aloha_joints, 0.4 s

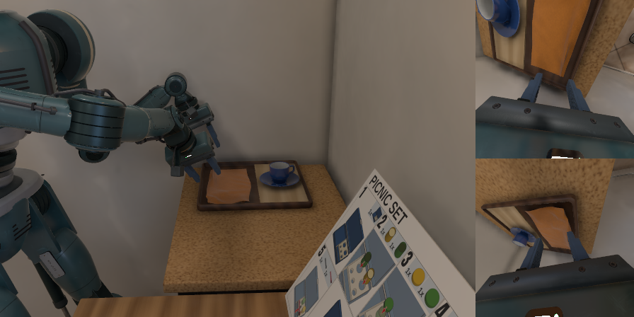R joints 79 -8 -106 82 -122 44 1, 407 233 94, 25 54 -80, -91 -14 -38, 48. L joints -6 18 32 125 25 -104 86, 354 437 90, 39 9 -92, -89 -21 -40, 48. Torso joints 431. Camera 719 -799 549, -20 91 -36, 98 21 -2
[-0.099, 0.311, 0.563, 2.177, 0.429, -1.812, 1.508, 0.44, 1.383, -0.136, -1.847, 1.433, -2.138, 0.767, 0.012, 0.44, 0.431]

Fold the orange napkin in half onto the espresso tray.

[-0.096, 0.311, 0.600, 2.241, 0.454, -1.836, 1.510, 0.63, 1.415, -0.122, -1.826, 1.510, -2.218, 0.817, 0.100, 0.63, 0.431]
